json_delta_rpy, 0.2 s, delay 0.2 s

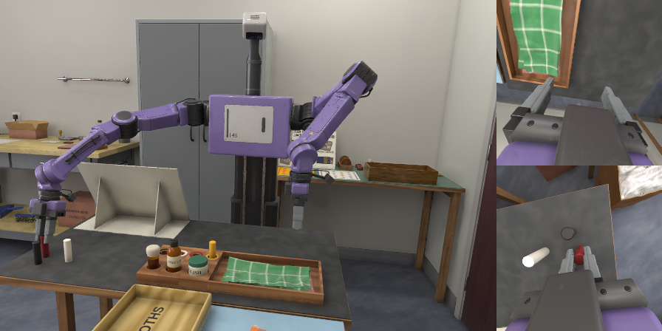R 607 -557 62, 28 0 -96, 2 -100 0, 19. L 453 229 152, -1 0 -100, -100 -3 1, 94. Base. Camera 1502 260 533, -96 -18 -20, -19 98 3

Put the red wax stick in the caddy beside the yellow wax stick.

{"right": {"position": {"x": -13.9, "y": 32.9, "z": 17.9}, "grip": 0.00}}
